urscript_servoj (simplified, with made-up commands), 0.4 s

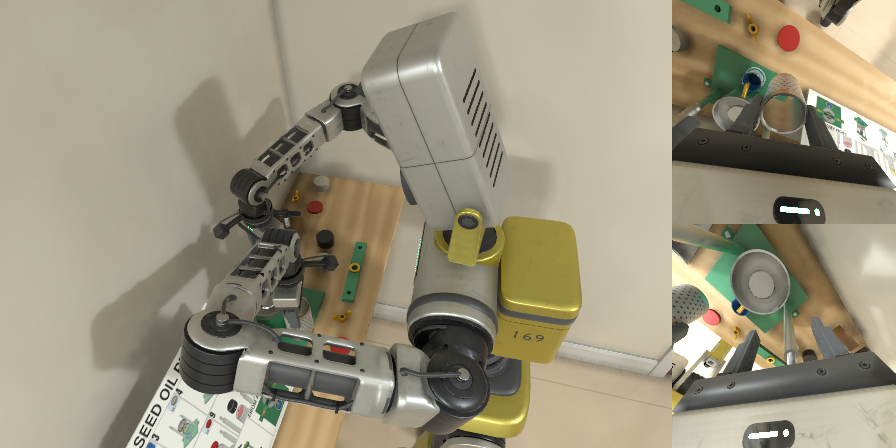R joints 94 33 -100 96 -88 82 2, 463 -127 185, 1 0 -100, 87 -50 1, 72. L joints 108 12 -114 108 102 -65 100, 355 1 180, -1 -1 -100, -20 98 -1, 57. Torso joints 466. Base. Camera 79 511 1049, 21 -64 -74, -97 -24 -7
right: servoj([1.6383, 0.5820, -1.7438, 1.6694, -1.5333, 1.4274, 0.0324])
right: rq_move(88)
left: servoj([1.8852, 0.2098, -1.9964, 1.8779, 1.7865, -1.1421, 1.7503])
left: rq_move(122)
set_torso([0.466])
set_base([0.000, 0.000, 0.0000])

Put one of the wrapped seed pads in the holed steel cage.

right: servoj([1.6005, 0.8385, -1.7811, 1.7001, -1.5778, 1.3814, -0.2367])
left: servoj([1.8537, 0.0697, -1.9569, 1.5374, 1.8860, -1.2274, 1.7142])
left: rq_move(144)
set_torso([0.469])
set_base([0.000, 0.000, 0.0002])
